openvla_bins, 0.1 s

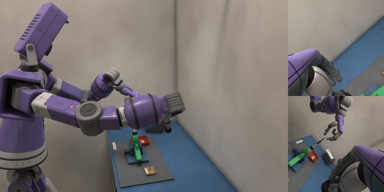R 98 120 1143, 22 74 63, -34 -54 76, 5, tips 15 36 125, 24 56 125, 6 57 126, -10 43 57. L -56 81 1437, 4 96 29, -100 5 -1, 18, tips 15 -30 125, 24 -63 125, 6 -63 125, -10 -40 66. Base. Camera 771, -4 -95 -29

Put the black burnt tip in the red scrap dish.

128 128 128 128 128 128 0 128 128 128 128 128 128 128 128 128 128 128 128 128 133 129 128 128 128 48 128 128 128 128 128 128 128 128 128 128 128 128 128 128 128
